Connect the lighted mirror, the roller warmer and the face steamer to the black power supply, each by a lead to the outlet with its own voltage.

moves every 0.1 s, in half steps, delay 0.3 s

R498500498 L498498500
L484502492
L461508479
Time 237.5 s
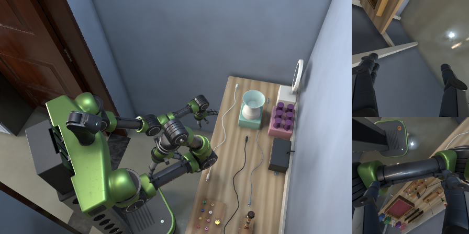C556 R464789382500600500588500547126t500425646i512574647m488574647e502814405 L515932529542588522422548459126t500575645i512426647m488426647e428869484

L429518462
L400526447
L390530441
L396528445
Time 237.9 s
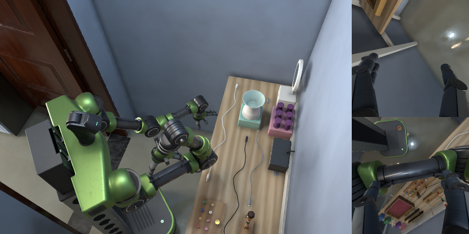C556 R464789382500600500588500547126t500425646i512574647m488574647e503815405 L512932528542588522422548459126t500575645i512426647m488426647e427870483

R498498500 L421520458
hold
L478504489
hold
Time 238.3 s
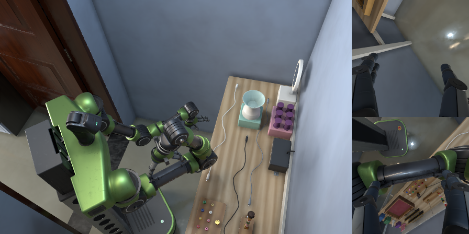C556 R463789382500600500588500547126t500425646i512574647m488574647e503815405 L497937520542588522422548459126t500575645i512426647m488426647e412882475

hold
hold
hold
hold
hold
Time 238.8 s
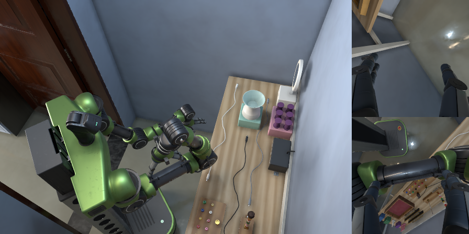C556 R463789383500600500588500547126t500425646i512574647m488574647e502815405 L493938518542588522422548459126t500575645i512426647m488426647e406885472

hold
L498496498
R498496498 L498494498
R498490498e500494498 L498488498e502490500
R498480498e500484498 L498480500e502480500
R498472498e500474500 L500470500e502468502
R498462498e500466500 L500462500e502460502
R498454498e500458500 L500454500e502452502
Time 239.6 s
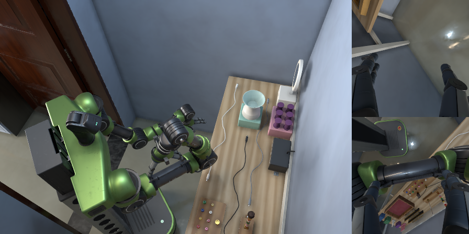C556 R464789383500600500588500547126t500425646i512574647m488574647e502814405 L492937518542588522422548459126t500575645i512426647m488426647e406885472

R498446500e500450500 L498444500e502446502
R498438500e500440500 L498436498e502442502
R498430500e502432500 L498428498e502440502
R498430498e502432500 L498430498e502440502
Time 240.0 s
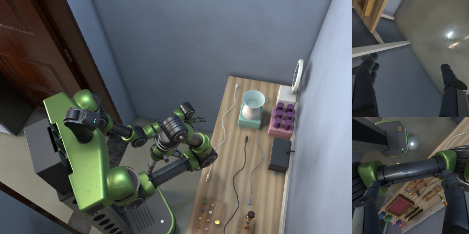C556 R464784382500600500588500547126t500425646i512574647m488574647e503809405 L493932518542588522422548459126t500575645i512426647m488426647e406880472

R498434498e500438500 L500434500e502440502
R498440498e500444500 L498440500e502440502
R498442498e500446500 L500440500e502440502
R498442498e500446500 L498440500e502440502
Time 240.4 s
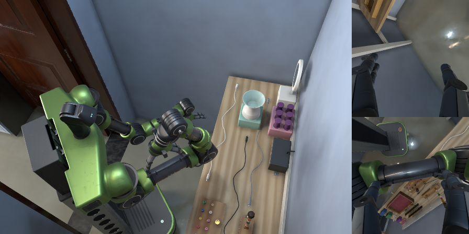C556 R464773383500600500588500547126t500425646i512574647m488574647e503799405 L492921518542588522422548459126t500575645i512426647m488426647e406871472

R496440498e500444500 L498440498e502440502
R496442498e500446500 L498442498e502440500
R498440498e500444500 L498440498e502440500
R498442500e500446500 L500442498e502440502
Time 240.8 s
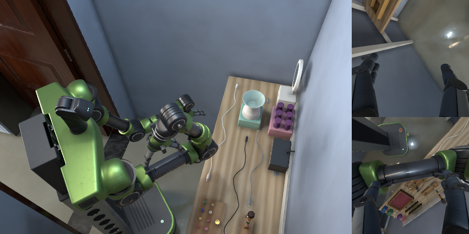C556 R464764383500600500588500547126t500425646i512574647m488574647e503790405 L493912518542588522422548459126t500575645i512426647m488426647e406862472

R498442500e500446500 L500442500e502440502
R498440500e500444500 L500440500e502440502
R498440498e500444500 L498438500e502440502
R498440498e500444498 L498438500e502440502
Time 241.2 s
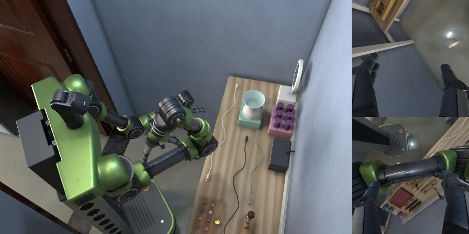C556 R464755383500600500588500547126t500425646i512574647m488574647e503781405 L492903518542588522422548459126t500575645i512426647m488426647e406853472

R498442498e500446498 L498440500e502440502
R498442498e500446498 L498442498e502440502
R498440498e500444500 L498438498e502440502
R498440498e500444500 L498438498e502440502
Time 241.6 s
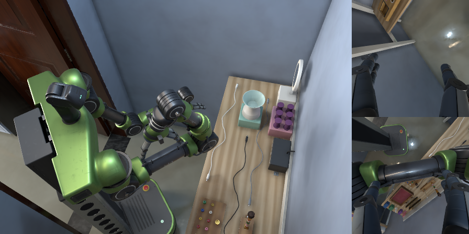C556 R464746383500600500588500547126t500425646i512574647m488574647e503772405 L493894518542588522422548459126t500575645i512426647m488426647e406845472

R496440498e500444500 L498440498e502440502
R496442498e500446500 L498442500e502440502
R496442498e500446500 L498442500e502440502
R498444498e500448500 L498442500e502440502
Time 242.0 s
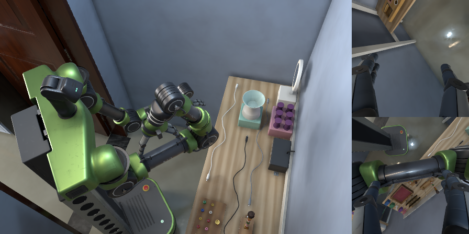C556 R464737383500600500588500547126t500425646i512574647m488574647e503763405 L492885518542588522422548459126t500575645i512426647m488426647e406836472

R498440498e500444500 L500440500e504440502
R498442498e500446500 L500440498e504440502
R498442498e500446500 L500442498e504440502
R498442500e500446500 L498440498e502440502
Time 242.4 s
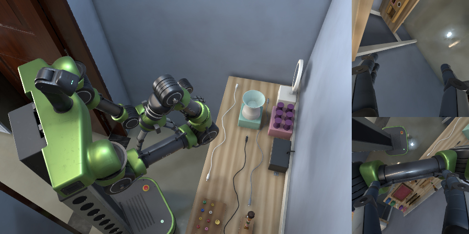C556 R464728382500600500588500547126t500425646i512574647m488574647e503754405 L492877518542588522422548459126t500575645i512426647m488426647e406827472

R498440500e500444500 L498440498e502440502
R498440500e500444500 L498438500e502440502
R496440498e500444500 L498440500e502440502
R496442498e500446500 L498440500e502440502
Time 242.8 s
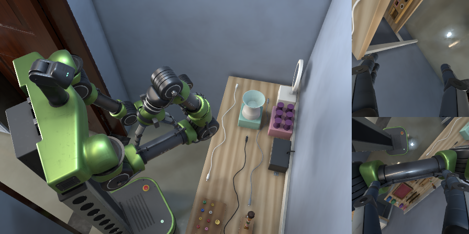C556 R464720383500600500588500547126t500425646i512574647m488574647e503746405 L493868518542588522422548459126t500575645i512426647m488426647e406818472

R496440498e500444500 L498440498e502440502
R498440498e500444498 L498440498e502440502
R498440498e500446498 L498440498e502440502
R498442498e500446498 L498440498e504440502
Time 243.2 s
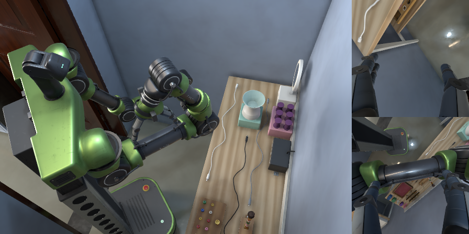C556 R464711383500600500588500547126t500425646i512574647m488574647e503737405 L493859518542588522422548459126t500575645i512426647m488426647e406809472

R498442498e500448498 L498442500e504440502
R498442498e500446500 L498442500e504440502
R498444498e500448500 L498444500e504440502
R496448498e498452498 L498446498e502440502
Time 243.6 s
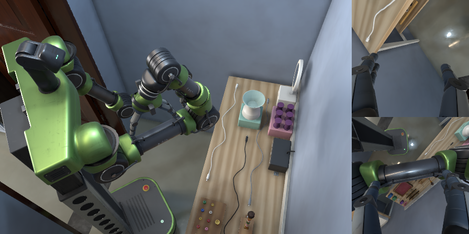C556 R464702383500600500588500547126t500425646i512574647m488574647e503728405 L493850518542588522422548459126t500575645i512426647m488426647e406800472

R496456498e498460498 L498454498e502442502
R496464498e498468498 L498462498e502452502
R498474498 L498472498e504466502
R498482498 Le504480502
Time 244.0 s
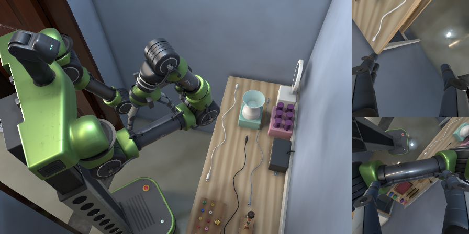C556 R464693383500600500588500547126t500425646i512574647m488574647e503719405 L492842518542588522422548459126t500575645i512426647m488426647e406792472

hold
L500494500
hold
hold
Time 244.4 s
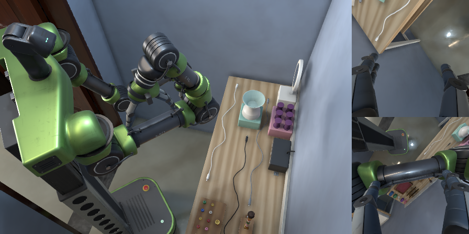C556 R464690382500600500588500547126t500425646i512574647m488574647e502715405 L492838518542588522422548459126t500575645i512426647m488426647e406786472

hold
hold
hold
hold
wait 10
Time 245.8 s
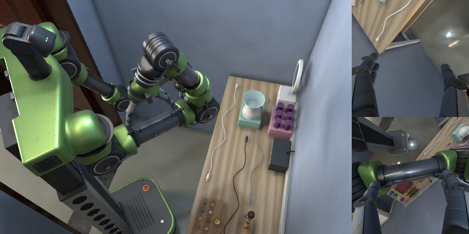C556 R464689382500600500588500547126t500425646i512574647m488574647e503714405 L493838518542588522422548459126t500575645i512426647m488426647e406785472

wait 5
L498496498
R498488500e500492500 L498486498e502486502
R498470500e500476500 L498470498e502470502
R496450498e500456500 L498450498e502454502
R496440498e500444500 L498440498e504444502
R496438498e500442500 L498438498e504440502
R496448498e498454498 L498448500e504442502
L498466500e504458502
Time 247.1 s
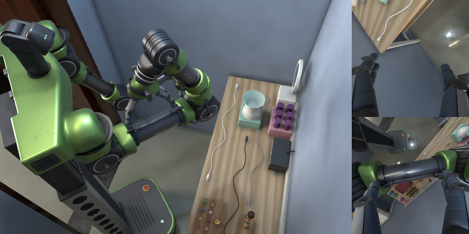C556 R464687383500600500588500547126t500425646i512574647m488574647e503711405 L493835518542588522422548459126t500575645i512426647m488426647e406782472

R498484498
hold
hold
hold
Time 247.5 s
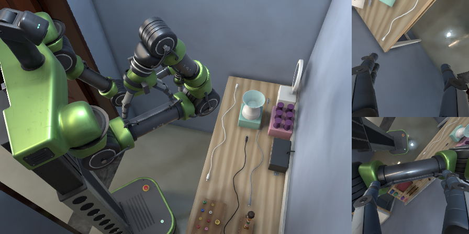C556 R463678383500600500588500547126t500425646i512574647m488574647e502703405 L493826518542588522422548459126t500575645i512426647m488426647e406774472

hold
hold
R502506506492498512500 L484492490502502498500t500491500i500509500m500509500
R509516518483494526500 L470488483502502494500t500488500i500512500m500512500
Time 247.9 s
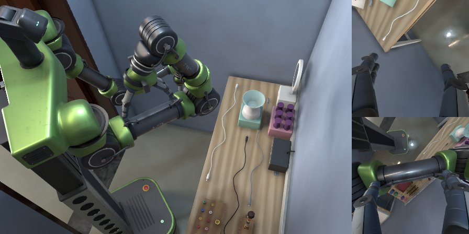C556 R464677383500600500588500547126t500425646i512574647m488574647e502702405 L493825518542588522422548459126t500575645i512426647m488426647e406773472

R517534536469490547500 L451482475504504492500t500489500i500511500m500511500
R521550547456486565500 L439480470504504490500t500489499i500511499m500511499
R513550550442484582500 L427476464506506488500t500489500i500511500m500511500
R503540546433482594500 L419474458506506486500t500489500i500511500m500511500
R497522542427484600500 L413470454508506484500t500488500i500512500m500512500
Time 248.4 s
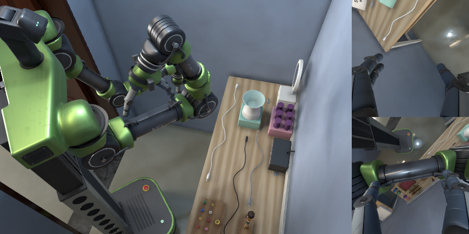C556 R465679384489599493587513548126t500425646i512574647m488574647e500710406 L490824516544587523423550460110t500564646i512437647m488437647e402775470

R497510542423484602500 L409468453508506484500t500489498i500512497m500512497
R507502550419486600500 L407468451508506484500t500489494i500512493m500512493
R518496558417488600500 L407468451508508486500t500488488i500513487m500513487
R532498571415490598500 L409468453508508486500t500487486i500512487m500512487
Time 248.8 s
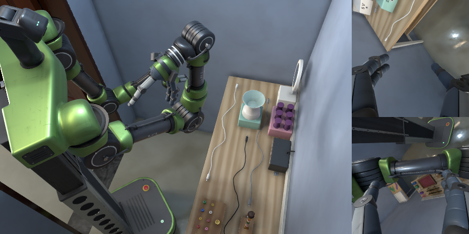C556 R466685391450577461565564542126t500425646i512574647m488574647e487736406 L479821511551583524425556464085t500552646i512450647m488450647e388779463

R544502583413490596500 L409468453506508484500t500489489i500511490m500511490
R559514596411490597500 L409470453506506484500t500489494i500510495m500510495
R567526608411492595500 L411470452506506484500t500490498i500509499m500509499
R575548620409494593500 L417470456508506486500t500494500i500505500m500505500
